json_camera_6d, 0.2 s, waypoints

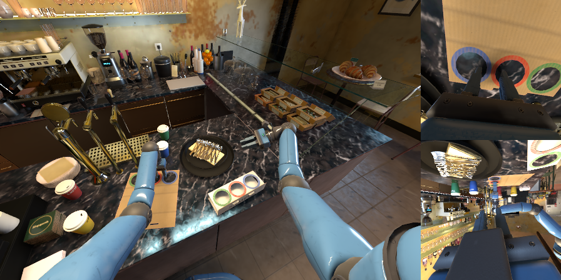R 175 25 799, -91 33 26, 10 77 -63, 23. L -291 206 891, 0 73 68, -100 6 -6, 40. Base. Head -5 43. Camera 1716, 0 -73 -69
{"right": {"position": [0.175, 0.025, 0.799], "rotation": [0.407, 0.541, 0.736, 0.103, 0.773, -0.626], "gripper": 0.023}, "left": {"position": [-0.291, 0.206, 0.891], "rotation": [0.082, 0.681, -0.727, -0.997, 0.058, -0.059], "gripper": 0.040}, "base": [0.000, 0.000, 0.000], "head": [-0.080, 0.759]}

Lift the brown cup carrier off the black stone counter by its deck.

{"right": {"position": [0.182, 0.014, 0.794], "rotation": [0.381, 0.664, 0.643, 0.040, 0.683, -0.729], "gripper": 0.023}, "left": {"position": [-0.291, 0.217, 0.901], "rotation": [0.082, 0.683, -0.726, -0.997, 0.058, -0.059], "gripper": 0.040}, "base": [0.000, 0.000, 0.000], "head": [-0.080, 0.759]}
